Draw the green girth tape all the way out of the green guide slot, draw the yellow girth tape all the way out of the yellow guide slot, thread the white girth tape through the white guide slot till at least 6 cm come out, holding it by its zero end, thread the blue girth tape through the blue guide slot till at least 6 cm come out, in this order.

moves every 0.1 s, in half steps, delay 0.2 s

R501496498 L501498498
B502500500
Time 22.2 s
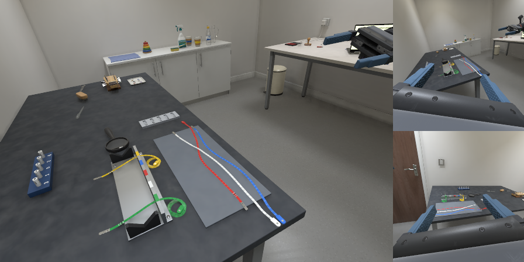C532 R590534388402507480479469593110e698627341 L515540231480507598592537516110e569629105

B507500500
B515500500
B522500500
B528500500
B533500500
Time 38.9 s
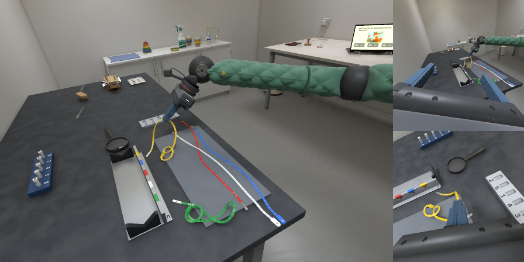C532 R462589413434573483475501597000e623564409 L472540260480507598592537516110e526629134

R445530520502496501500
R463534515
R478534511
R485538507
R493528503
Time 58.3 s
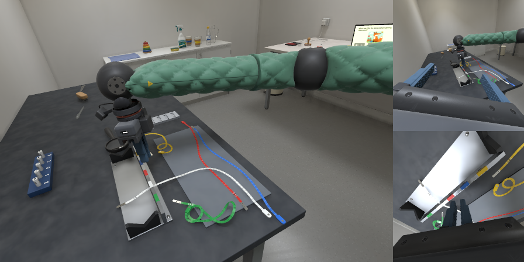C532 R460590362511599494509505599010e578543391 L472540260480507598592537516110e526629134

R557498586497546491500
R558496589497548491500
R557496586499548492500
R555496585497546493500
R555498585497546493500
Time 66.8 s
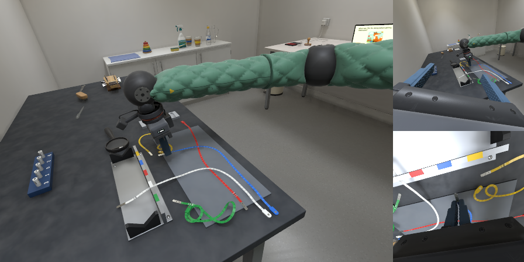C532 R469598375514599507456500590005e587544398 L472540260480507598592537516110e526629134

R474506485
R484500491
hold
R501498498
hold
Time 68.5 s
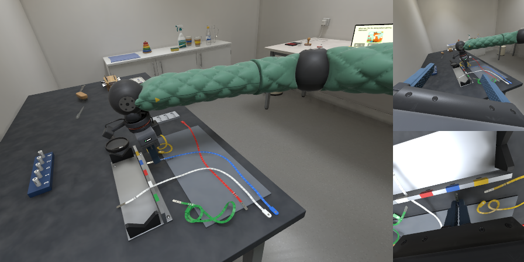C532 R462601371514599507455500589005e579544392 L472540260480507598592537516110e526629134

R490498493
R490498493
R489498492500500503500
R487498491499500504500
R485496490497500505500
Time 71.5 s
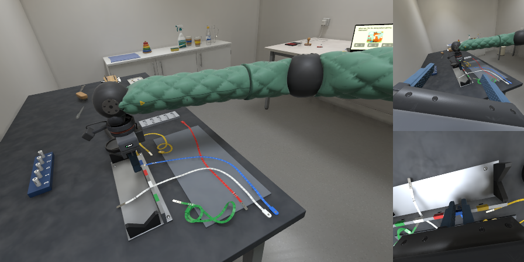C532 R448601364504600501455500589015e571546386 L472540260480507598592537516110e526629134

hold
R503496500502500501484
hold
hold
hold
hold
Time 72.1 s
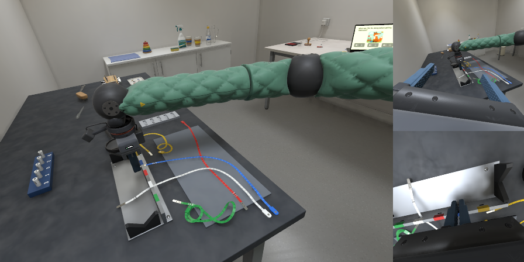C532 R448601364503600502455500589005e571546386 L472540260480507598592537516110e526629134

hold
R486498493
R469498486
R459498479
R456500476
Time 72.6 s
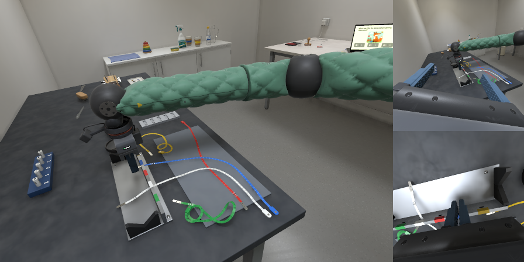C532 R445601363503600502455500589005e570546384 L472540260480507598592537516110e526629134

R457504475
R460506477
R464508482
R470510484
R485506490
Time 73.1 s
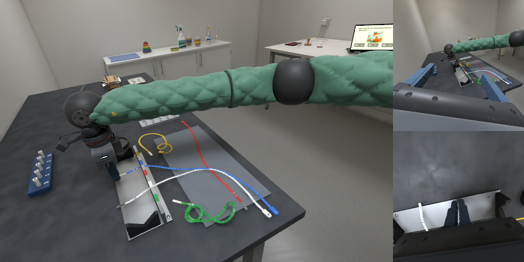C532 R433603357504600502455500589005e559545373 L472540260480507598592537516110e526629134

R497500498
R502496501499500502500
hold
R503496500500500500524
R504496498
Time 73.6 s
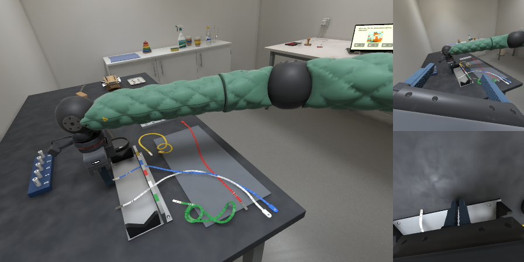C532 R430605355503600502455500589005e555545368 L472540260480507598592537516110e526629134

hold
hold
R502492501
R502474501
R504452501
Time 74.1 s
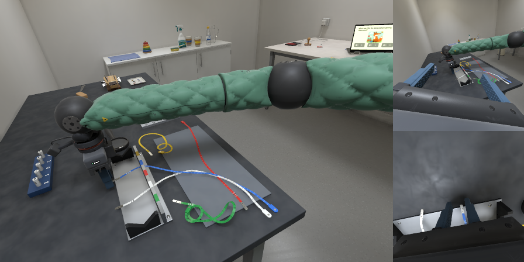C532 R430605355503600502455500589029e555545368 L472540260480507598592537516110e526629134

R511426498
R518412495500500503500
R523424494505500521500
R529446493511500540500e564510566
R537460492514500546500
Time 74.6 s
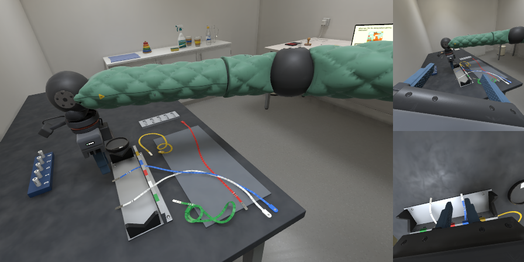C532 R431591354502600502455499589029e556538372 L472540260480507598592537516110e526629134

R545462488514500546500
R546466486512500545500
R545466485512500542500
R538470487509500536500
R527478492506500526500
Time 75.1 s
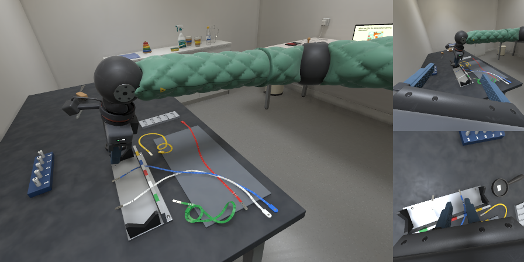C532 R442578351459590516463467587029e578540392 L472540260480507598592537516110e526629133

R515488496504500515500
hold
hold
hold
hold
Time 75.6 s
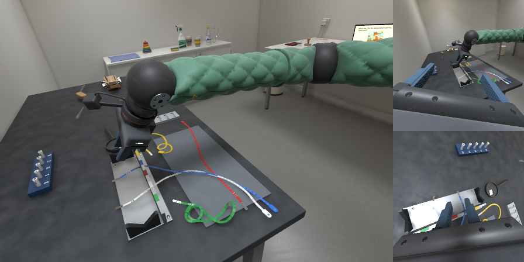C532 R447574349444581520469458585029e588543398 L472540260480507598592537516110e526629133

hold
hold
hold
hold
hold
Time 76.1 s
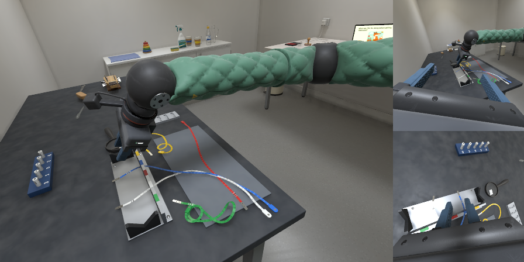C532 R447574349445581520469458585029e588543398 L472540260480507598592537516110e526629134

hold
hold
hold
hold
hold
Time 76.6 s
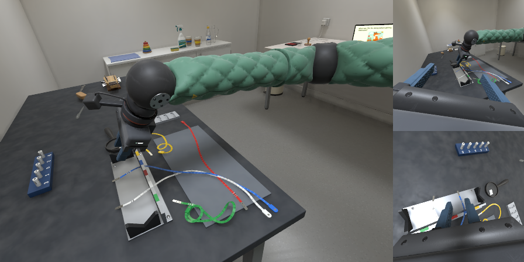C532 R447574349445581520469458585029e588543398 L472540260480507598592537516110e526629134

done
